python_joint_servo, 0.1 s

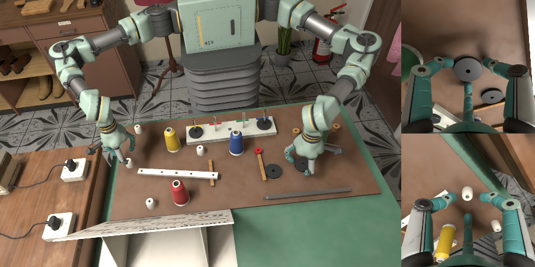R joints 93 67 -101 104 -121 99 -8, 453 -403 81, 0 0 -100, -97 -25 0, 50, tips 0 -33 147, 29 16 147, -28 16 147. L joints 85 38 -99 88 -121 93 22, 543 229 23, -1 0 -100, 100 0 -1, 63, tips 0 40 146, 34 -20 146, -34 -20 146. Torso joints 330. Base. Camera 1073 -63 878, -64 -5 -76, 6 99 -12
right.servo_j([1.625, 1.172, -1.754, 1.810, -2.113, 1.724, -0.138])
right.gripper.move(0.050)
right.move_thumb(0.000, -0.033, 0.147)
right.move_index(0.029, 0.016, 0.147)
right.move_middle(-0.028, 0.016, 0.147)
left.servo_j([1.480, 0.669, -1.722, 1.534, -2.119, 1.626, 0.391])
left.gripper.move(0.063)
left.move_thumb(0.000, 0.040, 0.146)
left.move_index(0.034, -0.020, 0.146)
left.move_middle(-0.034, -0.020, 0.146)
torso.move(0.330)
base.move(0.000, 0.000, 0.000)

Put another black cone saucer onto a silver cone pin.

right.servo_j([1.624, 1.170, -1.755, 1.808, -2.113, 1.724, -0.139])
right.move_index(0.029, 0.017, 0.147)
right.move_middle(-0.029, 0.016, 0.147)
left.servo_j([1.476, 0.669, -1.723, 1.531, -2.121, 1.622, 0.390])
left.gripper.move(0.067)
left.move_thumb(0.000, 0.041, 0.147)
left.move_index(0.036, -0.021, 0.147)
left.move_middle(-0.036, -0.021, 0.146)
